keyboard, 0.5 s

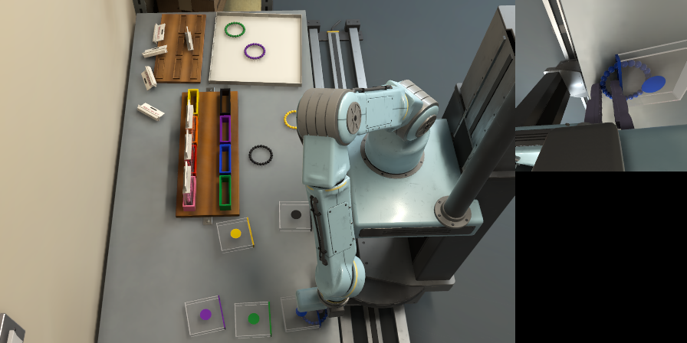R 163 1265 428, -1 100 0, -99 -1 -14, 13. Base. Camera 1281, 0 85 53, 100 0 0

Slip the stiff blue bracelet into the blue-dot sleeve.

> d6 r5 k2 e1 j14
